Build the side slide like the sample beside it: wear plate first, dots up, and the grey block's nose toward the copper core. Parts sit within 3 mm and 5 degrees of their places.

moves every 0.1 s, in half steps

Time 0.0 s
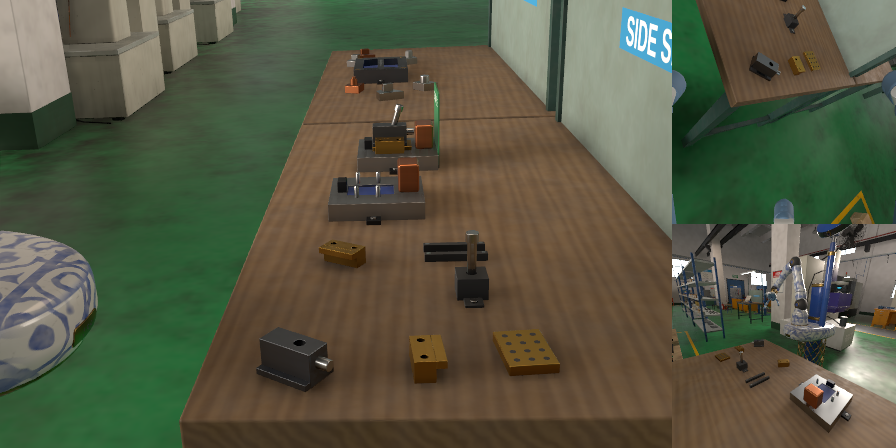C520 R419540391571549550565478427142t500418647i571541647m429541647e377460424

hold
R514498511504504505500
R534494526511510510500
R558490543519516517500
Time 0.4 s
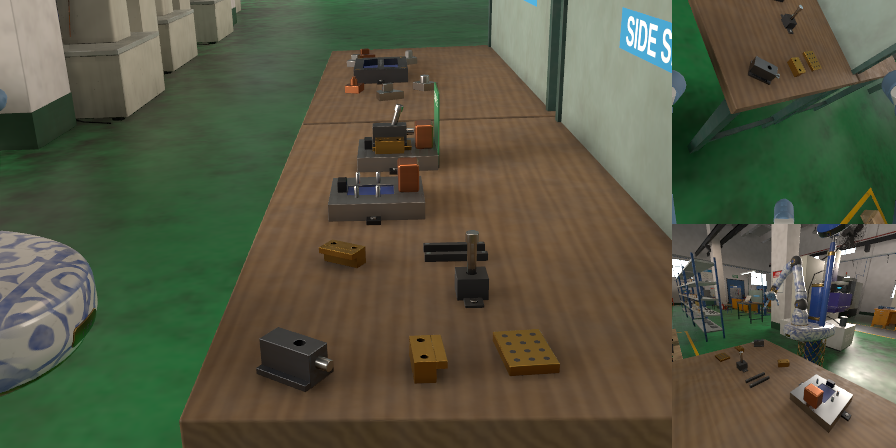C520 R424539394571550549563486423142t500418647i571541647m429541647e378459427

R578488556524520522500
R591490565528524526500
R598490571532528529500
R600490574532530529500
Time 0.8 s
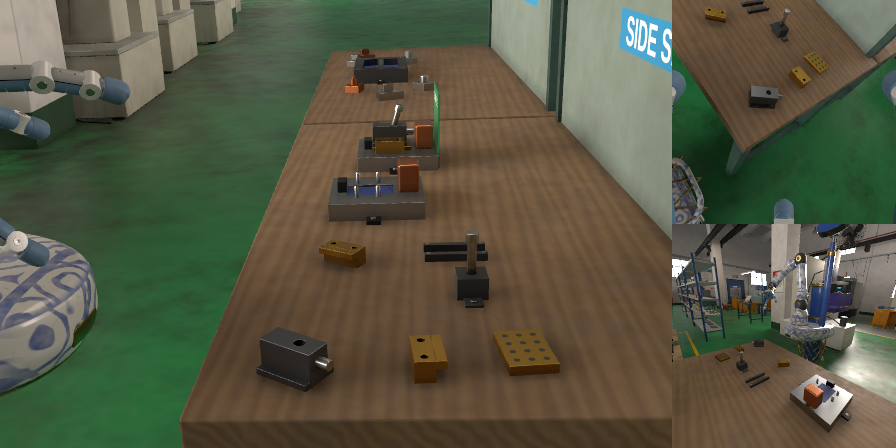C520 R443538408569554548548515413142t500418647i571541647m429541647e381457440

R602492575531530527500
R601494576533530527500
R602496575533532527500
R602498575531532527500
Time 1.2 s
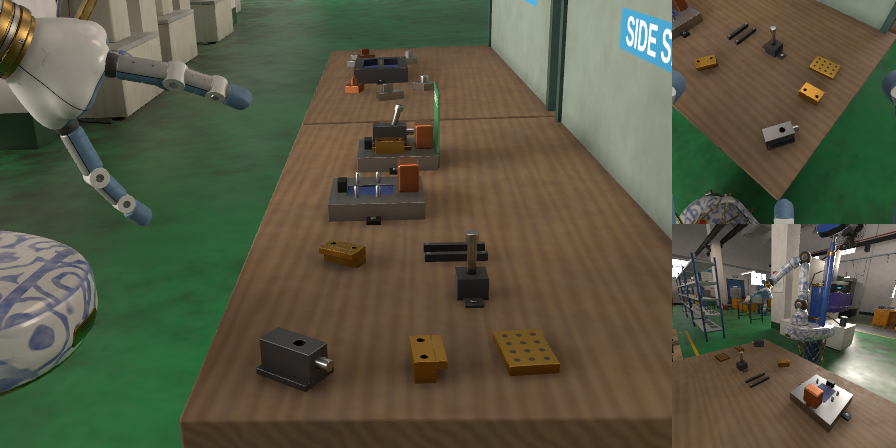C520 R463537424568558545522542412142t500418647i571541647m429541647e381457450

R602498575531532527500
R602500575533534527500
R602504575533534527500
R599508573530532526500
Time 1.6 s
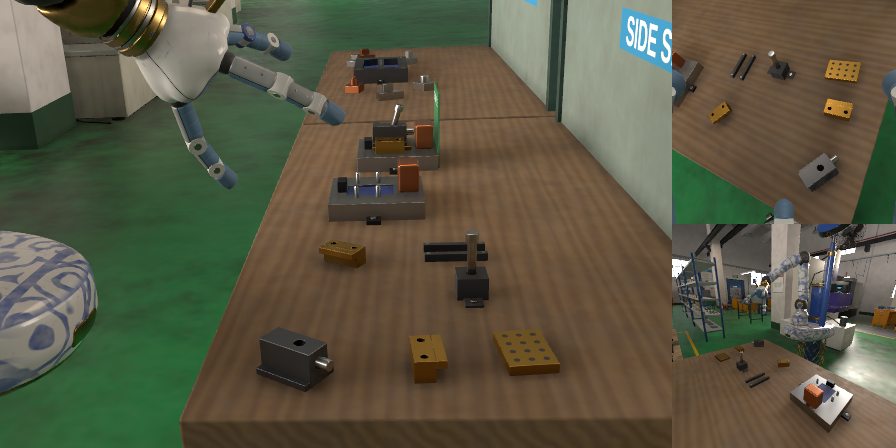C520 R484538440566562544492563423142t500418647i571541647m429541647e384457449

R594510568528532522500
R581512559525528519500
R564512547518524516500
R543510530511516510500
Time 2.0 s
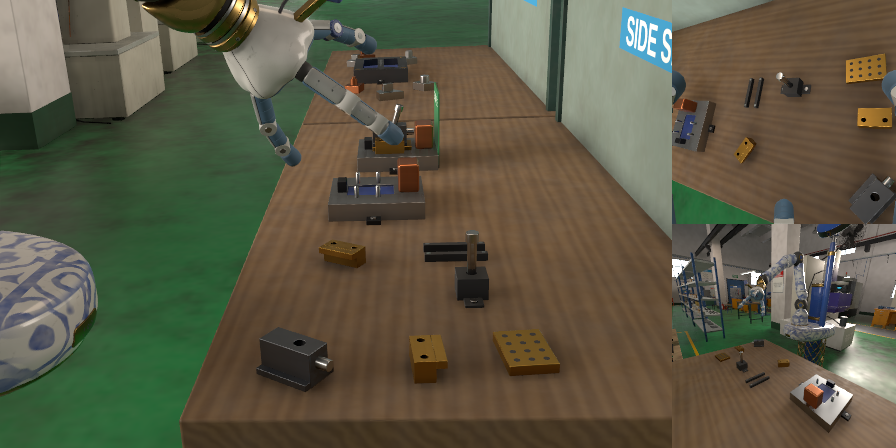C520 R499541451565564541469571437142t500418647i571541647m429541647e391458440

hold
R504500503502502499500
R500498500
Rt500501500i499499500m501499500
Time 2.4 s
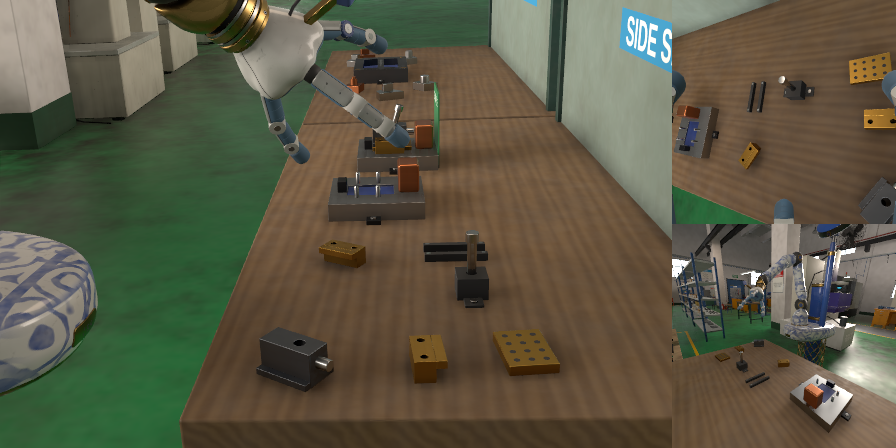C520 R500541452565564541468572439142t500418647i571541647m429541647e392458439

Rt500503500i493496501m507496501
Ri481489505m519489505
Rt500504500i480489505m520489505
Rt500505500i481489502m519489502
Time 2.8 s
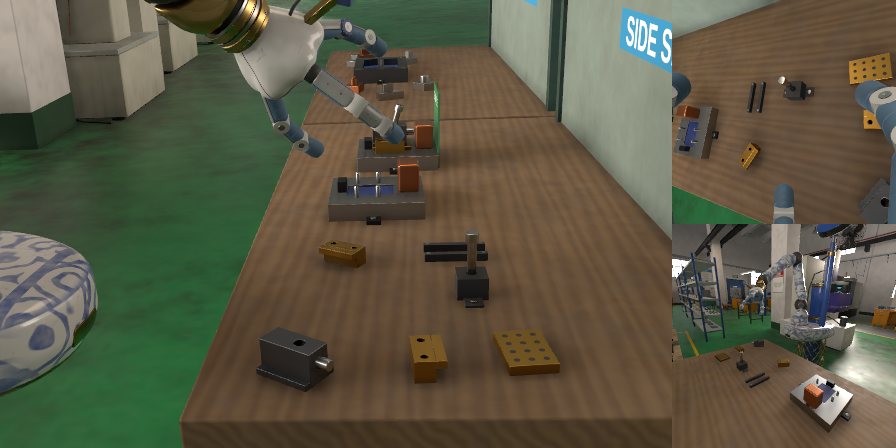C520 R501541452565564541468572439123t500422647i556532651m444532651e392458439

Rt500506500i487493500m513493500
Rt500507500i491495498m509495498
Rt500510500i491495498m508495498
Rt500511500i492495497m508495497
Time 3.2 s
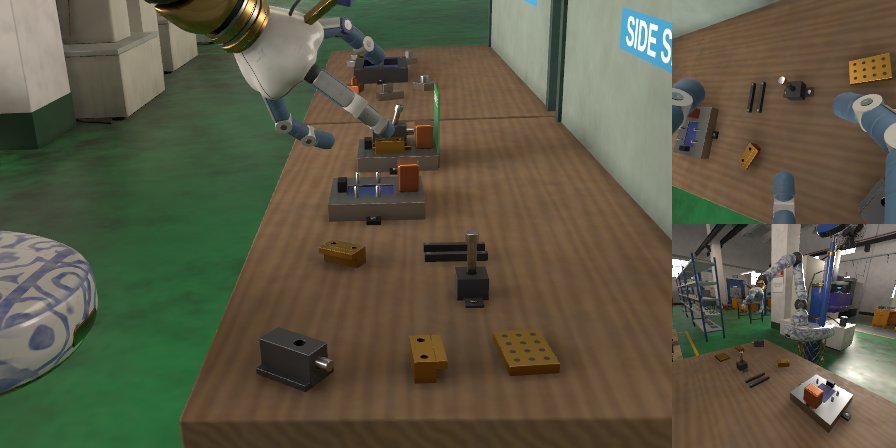C520 R501541452565564541468572439091t500433647i540523649m460523649e392458439

Ri493496497m508496497
Rm505497498
hold
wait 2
B503503500
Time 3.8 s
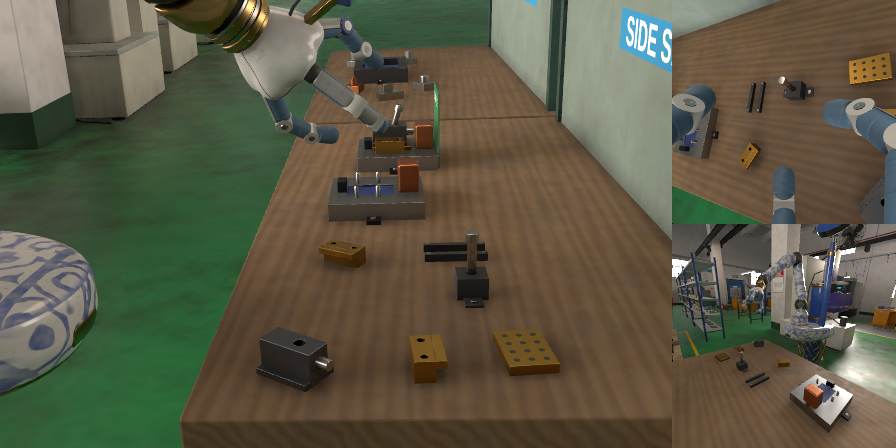C520 R501541452565564541468572439078t500439647i535520647m466520647e392458439

B512511500
B523520500
B531528500
B534531500
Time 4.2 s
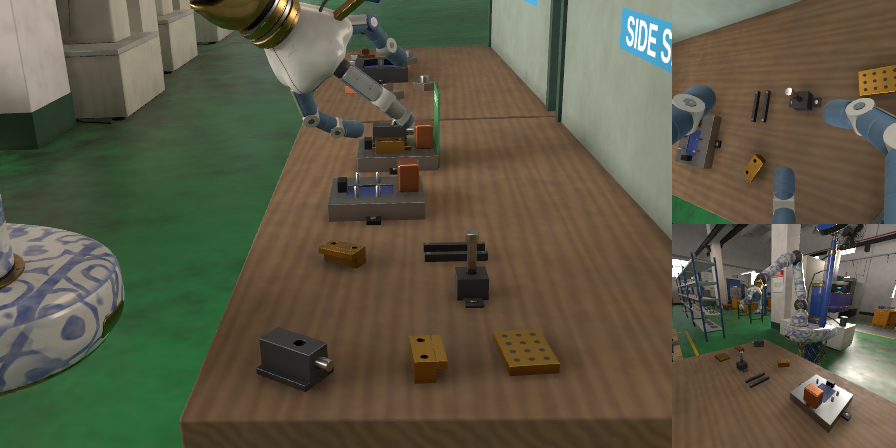C520 R510541458565564541468572439078t500439647i535520647m466520647e401458445

B532529501
B526523501
B514513500
hold
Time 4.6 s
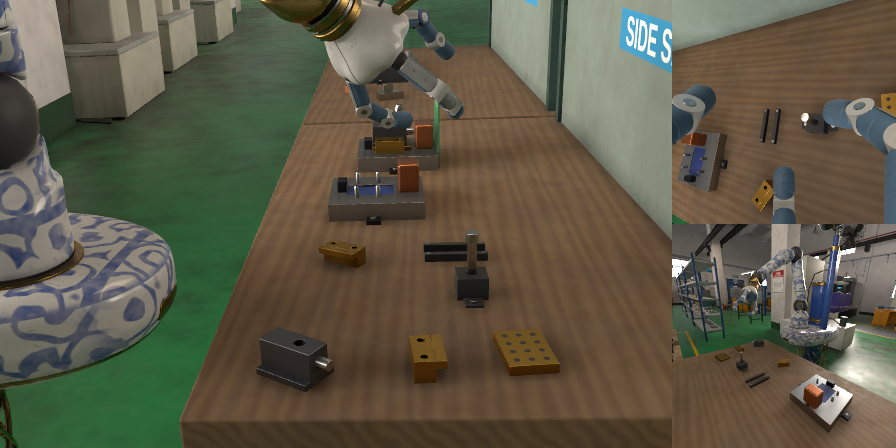C520 R522542467565564541468572439078t500439647i535520647m466520647e413458453

hold
hold
hold
hold
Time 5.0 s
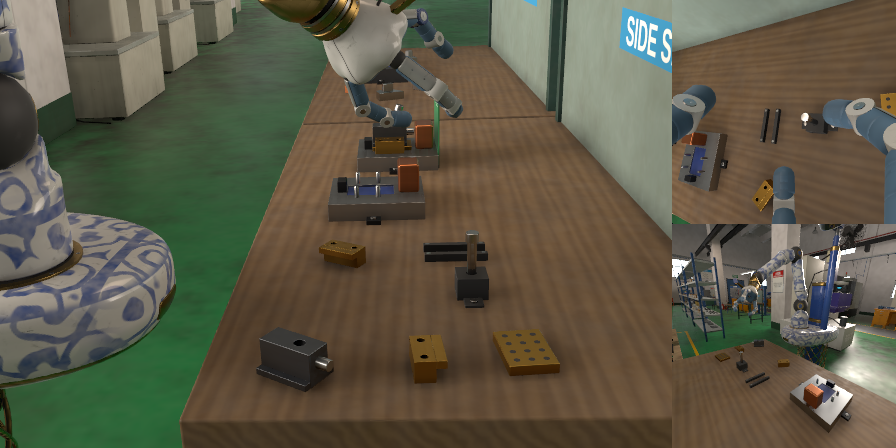C520 R521541467565564541468572439078t500439647i535520647m466520647e413458453

hold
hold
R510506493488490499500
R519514484474478497500
R529526477463468498500
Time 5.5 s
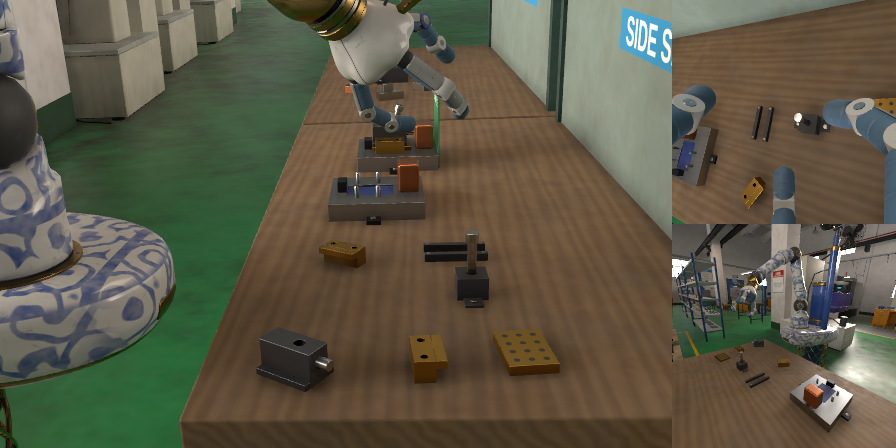C520 R523543465563567541474567430078t500439647i535520647m466520647e416459451

R534532475454462497500
R536538474450454497500
R536542474447448496500
R535548472448444498500
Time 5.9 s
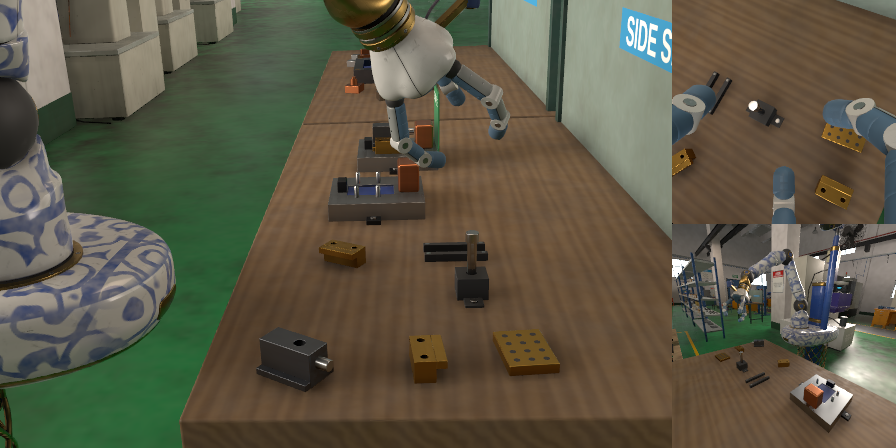C520 R530550460552578535503539408078t500439647i535520647m466520647e427463443

R534550475452442501500
R533552476454442502500
R531552476455440504500
R530552479458438505500
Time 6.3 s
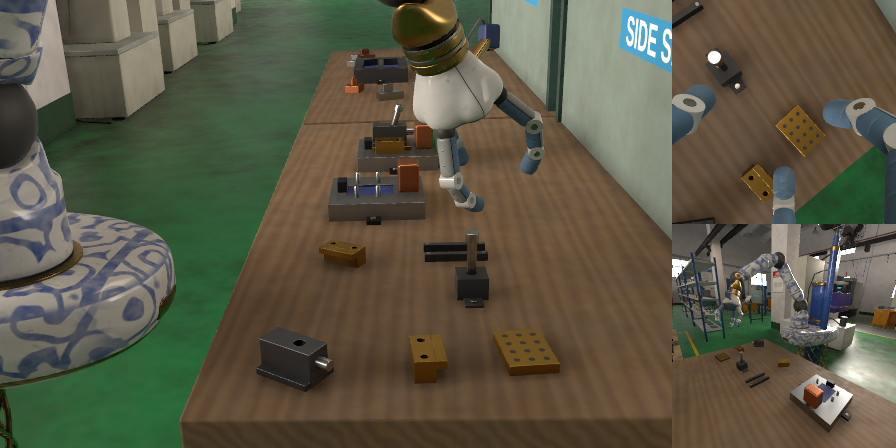C520 R536560455540588527538511408078t500439647i535520647m466520647e441471440

R528554480461438507500
R528554480466436507500
R529554482467434509500
R527554483470434512500
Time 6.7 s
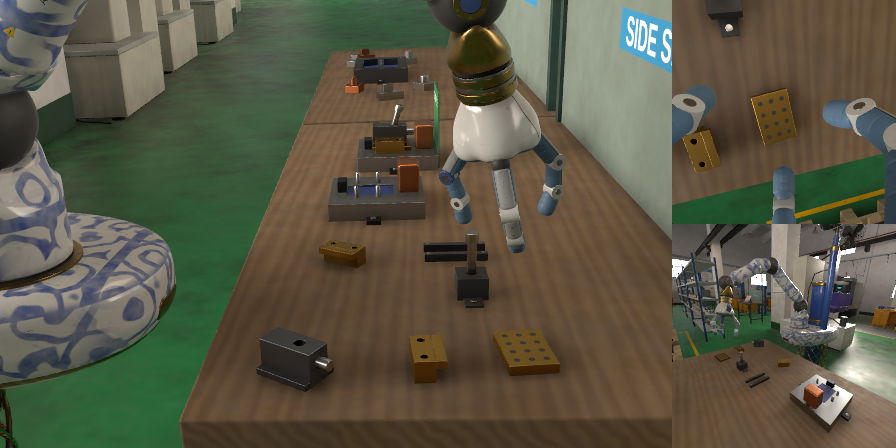C520 R543573450523596516580491441078t500439647i535520647m466520647e454481438

R527558483473434513500
R525558483476436516500
R524556486480440514500
R520556491484450512500
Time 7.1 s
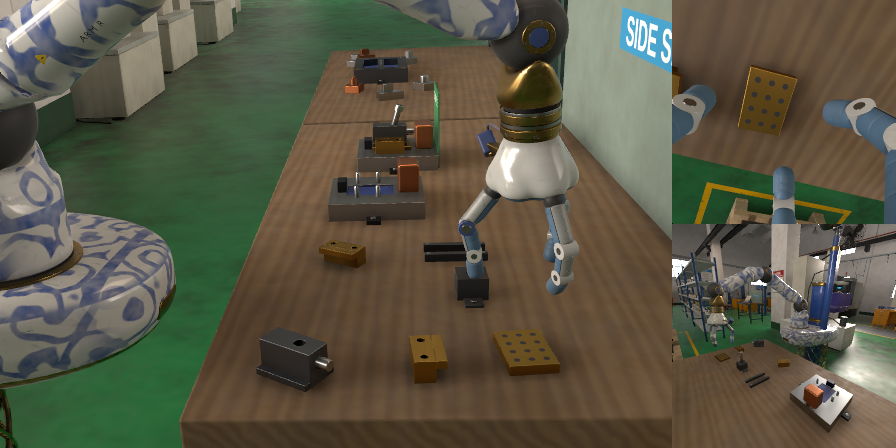C520 R548585447507600507599494485078t500439647i535520647m466520647e467496439

R514552491489464510500
R506542495494478505500
R504534498496490502500
R502518499498498501500
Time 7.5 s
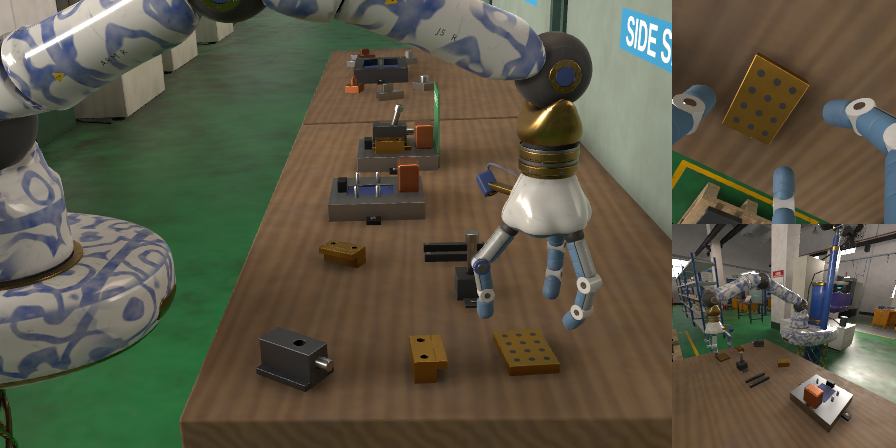C520 R550594445502600502600498504078t500439647i535520647m466520647e473505440

hold
R500500500500500500500
hold
R500500500
R499508498e500506491
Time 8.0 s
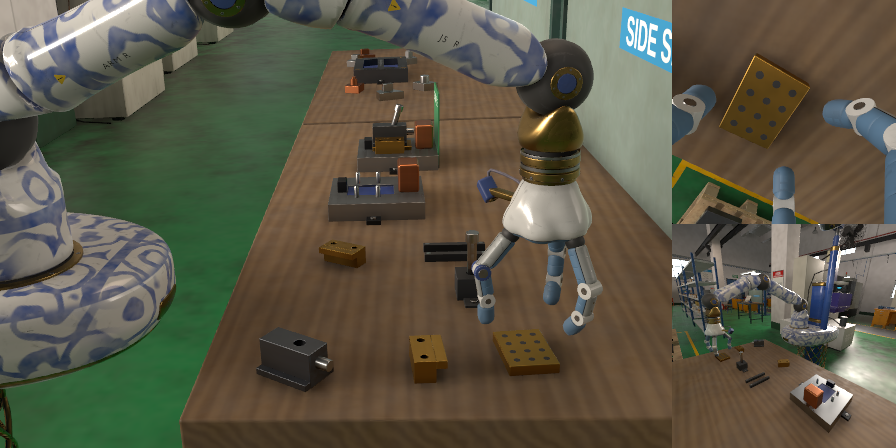C520 R550596445501600502600499505078t500439647i535520647m466520647e473505441

R500518496
R499528494
R500532496
R498530496500502500500
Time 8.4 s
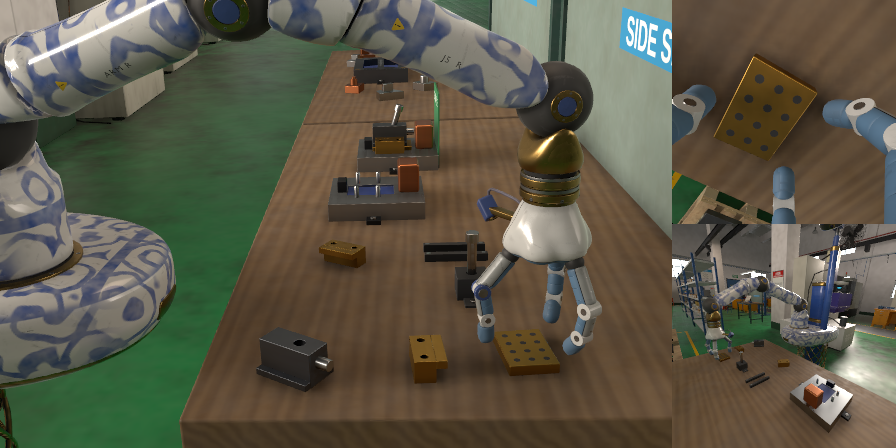C520 R550601444501600502600499504078t500439647i535520647m466520647e474508439

R499526498
R500522500
R500516500
hold
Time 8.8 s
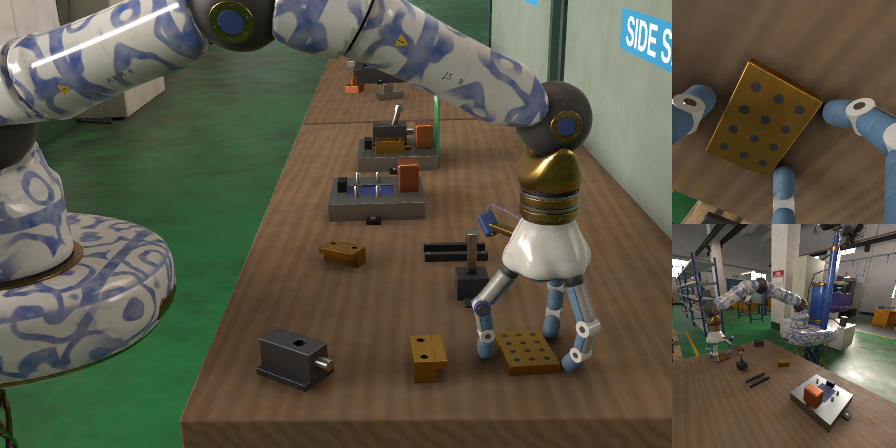C520 R550606444501600502600499504078t500439647i535520647m466520647e475511439

hold
R500500500
hold
Rt500513500
Rt500526500
Rt500523501
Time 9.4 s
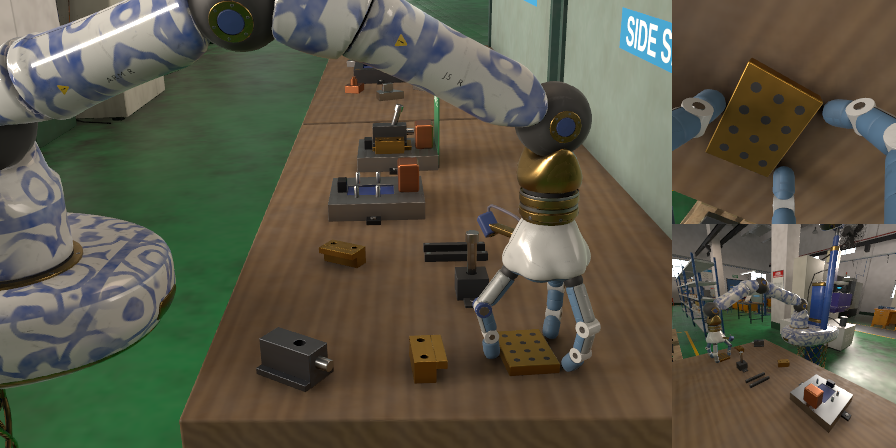C520 R550606444501600502600499504071t500449647i535520647m466520647e475511439

Rt500520501
Rt500520499i499497500m500498499
Rt500522498i499494500m500495499
Ri498490499m501492498
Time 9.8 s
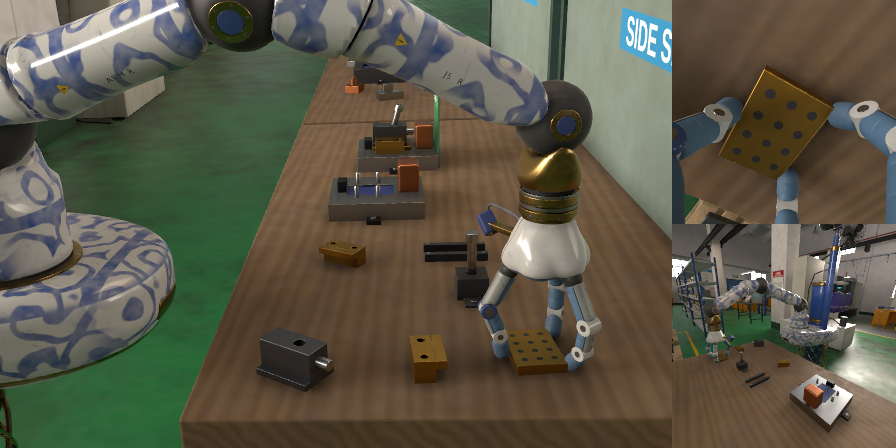C520 R550605444501600502600499504068t500459650i535524647m465524647e475511439

Ri498486498m501487498
Ri497482497m502483497
Ri496481496m503482497
hold
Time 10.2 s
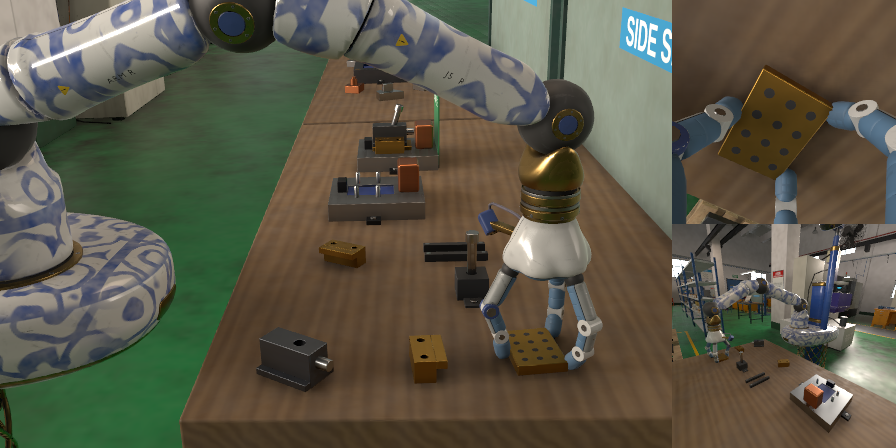C520 R550605444500600502600499504067t500458650i534522647m465522646e475511439

hold
hold
R500494500
R500484500
